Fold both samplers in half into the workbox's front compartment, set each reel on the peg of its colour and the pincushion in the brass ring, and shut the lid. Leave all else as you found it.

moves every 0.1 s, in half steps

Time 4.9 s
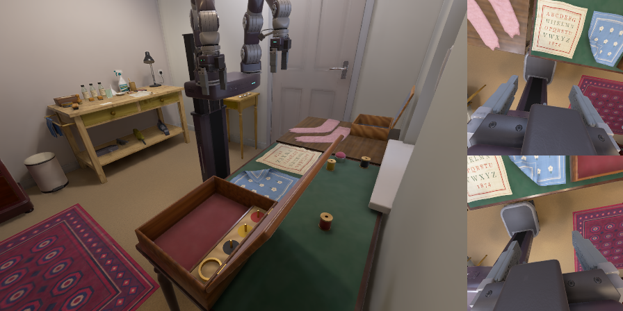C528 R480539460500600499440500420094e469434510 L551528508500600500439500421094e533438565

R500498502 L500498502
B501497500
B503489500
L500500500 B505479500
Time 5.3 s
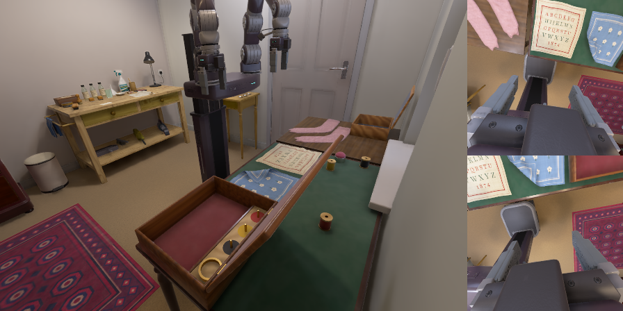C528 R479538458500600499440499420094e469434508 L550528506500600500439500421094e533438563

B508469500
B511459501
B513451501
B514446501
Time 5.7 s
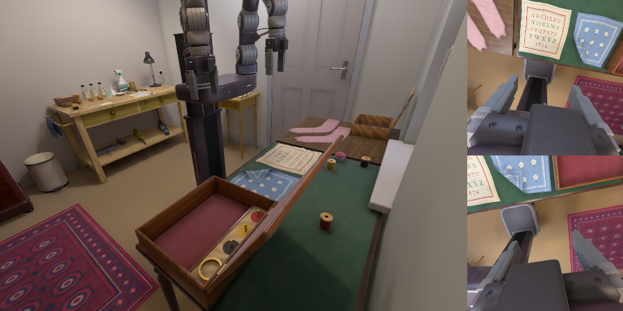C528 R473538442500600499440499420094e462434491 L543528490500600500439500421094e526438547

R500500500 B516441501
B517438501
B517436500
B516438500
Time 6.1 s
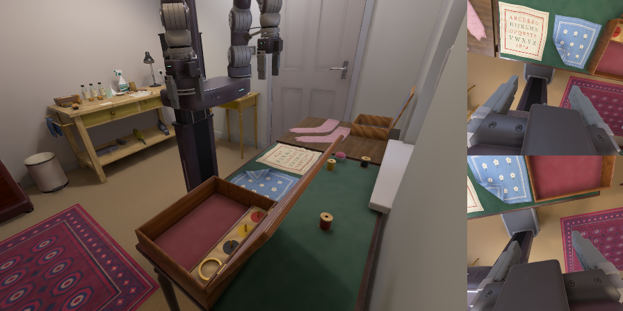C528 R461539413500600499440500420094e451434465 L531528460500600500439500421094e515438521

B516441501
B515444501
B513450501
B511457501
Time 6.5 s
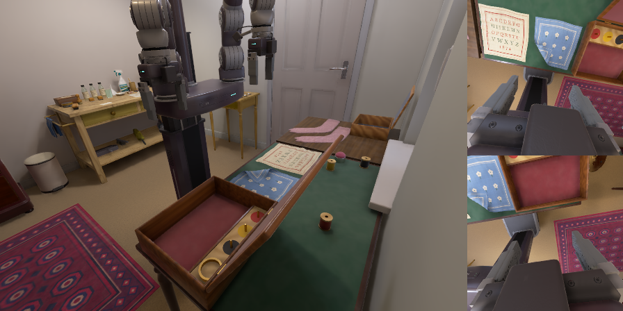C528 R452539390500600500440500420094e442434442 L522528438500600500439500421094e506438498

B509465500
B506476500
B504486500
hold
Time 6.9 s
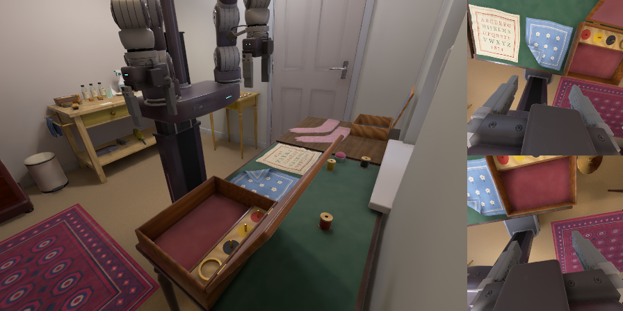C528 R448539381500600500440500420094e437433431 L518528429500600501439501421094e501438487

hold
hold
hold
hold
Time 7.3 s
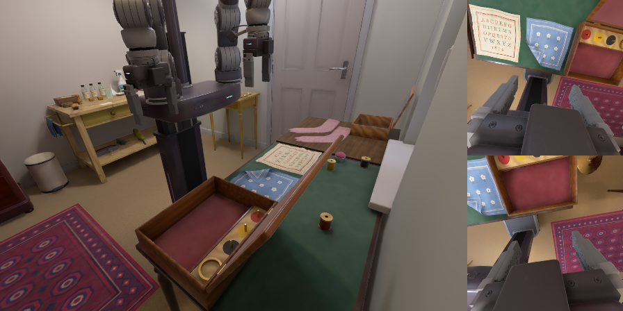C528 R449539382500600499440500420094e438434431 L519528430500600500439500421094e501438487

hold
hold
hold
R520510520500492500460 L512512518500508500460
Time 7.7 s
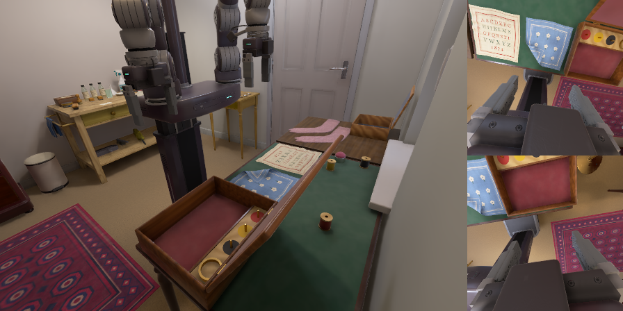C528 R449539382500600499441500419094e438434431 L519528430500600500439500421093e501438487

R541522535500482500460 L525526531500518500460
R558532548500474500460 L536540544500526500467
R569542559500470500485 L544548555500530500500
R576546565500466500500 L547552560500534500500
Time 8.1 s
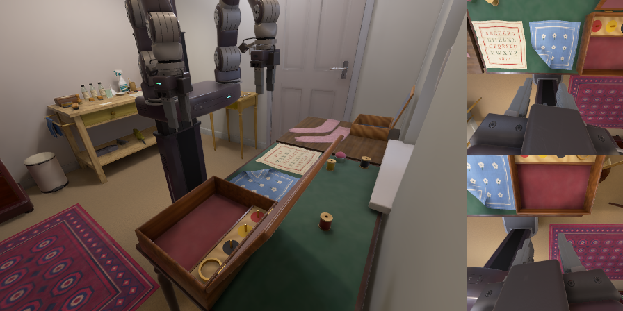C528 R460546391499600499455499411046e441434429 L526536438500600500426500433046e504438488

R578544566500466498500 L547554560500534500500
R576546565500466498500e547518487 L547554560500534498500e515502500
R576546565500466498500 L547554560500534498500
R576546565501466496500 L547554560500534500500
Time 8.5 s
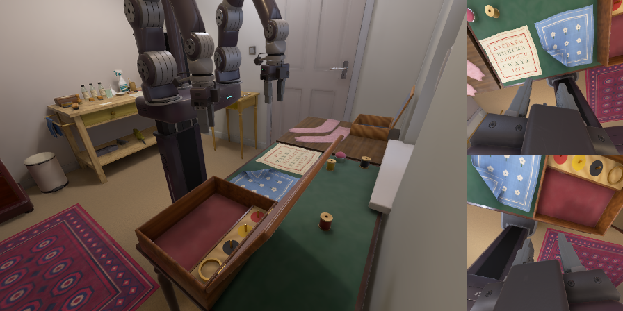C528 R479558407499600499483498402046e452438426 L537550452499600500409499458046e511440488

R576546565503466497500 L547554560500534500500
R578546566502464499500 L549554558500536498500
R578546566500466498500 L547556560500536498500
R578546566501466496500 L547556560500534498500
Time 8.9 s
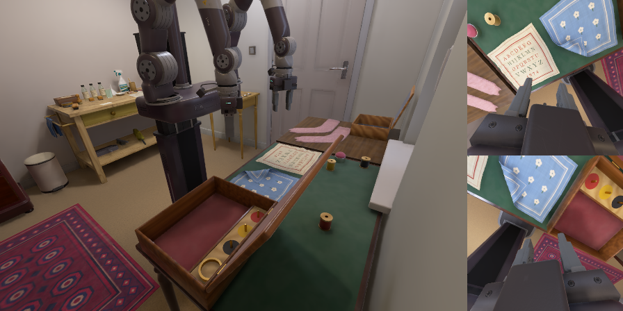C528 R496568421499600499508499400046e470445428 L548563465499600500401499483046e521445488

R578546566503464497500 L547554560500534498500
R576546565502464499500 L547554560500536498500
R576548565502466499500 L547556560500536498500
R578548566503466497500 L547556560500534498500
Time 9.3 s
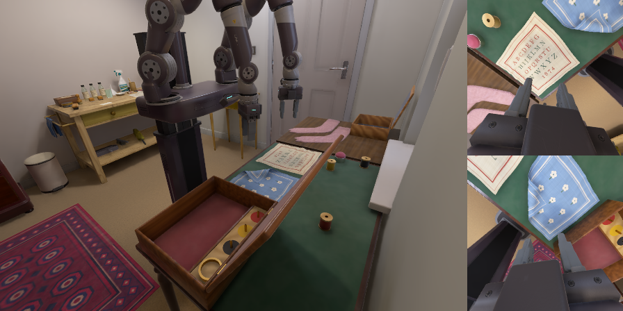C528 R513579435499600499534500406046e486456435 L558575478499600500400499510046e535453490

R576546565503466497500 L545554559500534498500
R576546565500464498500 L545554559500536498500
R576546565500464498500 L545554557500534498500
R576548565502466499500 L547554558501534496500
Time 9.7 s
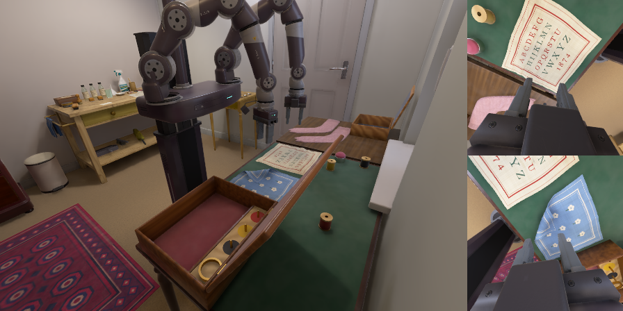C528 R528588448499600499555500416046e498468445 L568586489499600499405499532046e548463496

R575546563502466499500 L545554557500534498500
R575546561500466498500 L543554557500534498500
R570542557501468496500 L540548552500532498500
R555532545503476497500 L529536539502524499500
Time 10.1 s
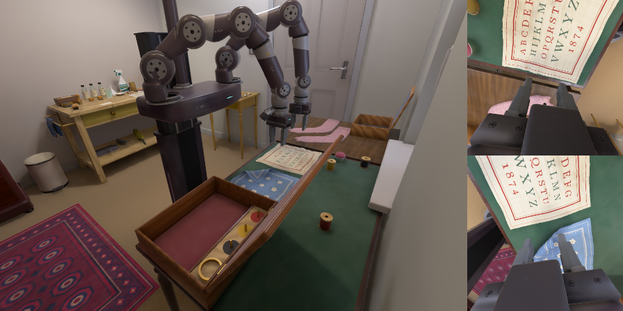C528 R546599462499600499575500434046e506483453 L578599502499600499418499557046e558474504

R536522530502484499500 L520524526502516499500
R515510514500492498500 L510510511500508498500
R503502505
R500498500 L498498500500500498500
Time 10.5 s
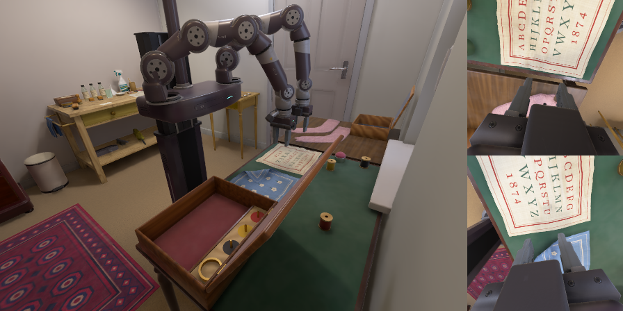C528 R549601465500600500578500438046e508489456 L580602505499600500421499561046e561478507

hold
hold
hold
hold
R496496499 L496496499
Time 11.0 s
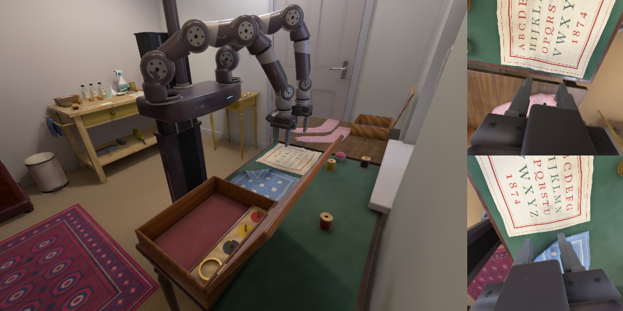C528 R550601465500600500578500438046e508489456 L580602505500600500421500561046e561478507

hold
L496496499
hold
hold
R498522500500498500500 L497522497
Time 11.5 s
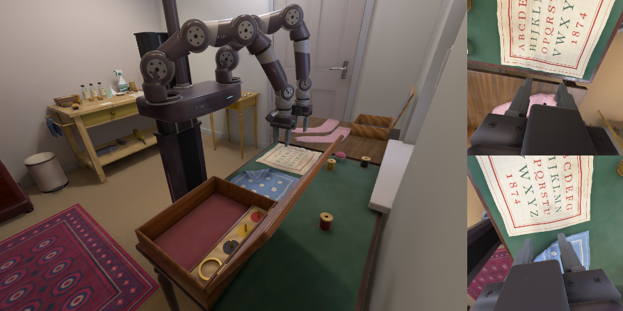C528 R550602465500600500579500438046e508489455 L580602504500600500421500561046e560478507

R499548496 L495548495
R501568494500498500500 L498570491
R503580495 L499580489500498498500
R501578496502498499500 L496578493
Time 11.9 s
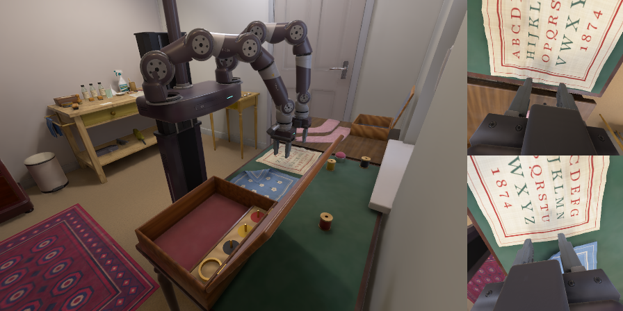C528 R551618464499600500580500439046e511502455 L580618503499600500421499561046e565491505

R499562498 L495564497
R496546499 L494546499
R498528500 L496528499
R498520500 L498520500
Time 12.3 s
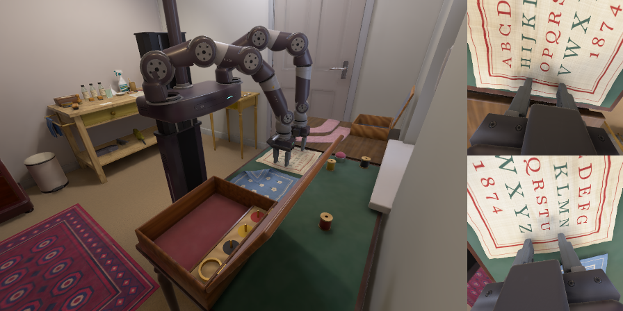C528 R551627464500600501580501440046e512512455 L580628502500600500421500561046e567502504

R498514500 L500514500
R500508500 L498506500
R498502500
hold
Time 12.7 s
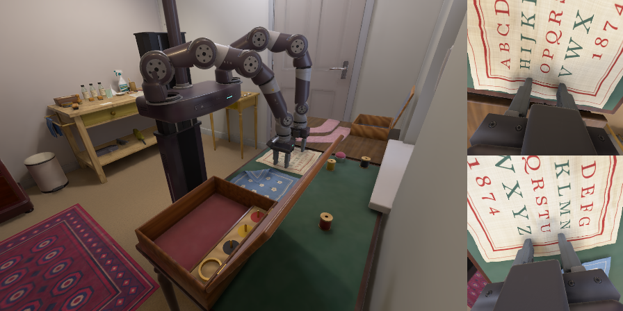C528 R551629464500600501580500440046e512514455 L580629502500600500421500561046e567504504

L498502500
hold
R498500500
R498502500
R500502500
hold
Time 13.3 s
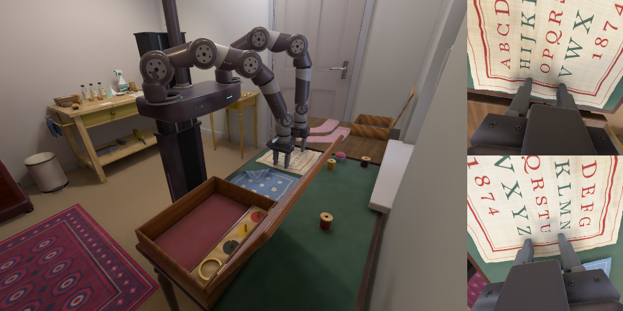C528 R551629464500600501580500440045e512515455 L580629502500600500421500561046e567504504

hold
R498500500500500500490 L498502500500500500490
R498500500500500500490 L498502500500500500490
R498500500500500500490 L498502501500500500490
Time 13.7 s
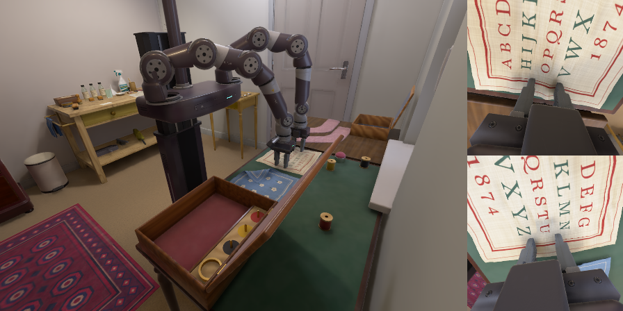C528 R551629464500600500580500440028e512515455 L580629502500600500421500561029e567504504

R498500501500500500490 L496502501500500500490
R496500501500500500490 L496502501500500500490
R496500501500500500490 L498502500500500500490
R498500500500500500491 L498502500500500500490
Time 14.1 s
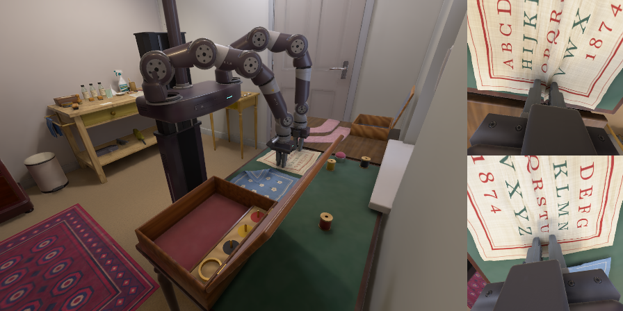C528 R551630464500600500580500440008e512515455 L580629502500600500421500561010e567504504

R498500500500500500492 L498502500500500500491
L498502500500500500495
R498500500500500500495
hold
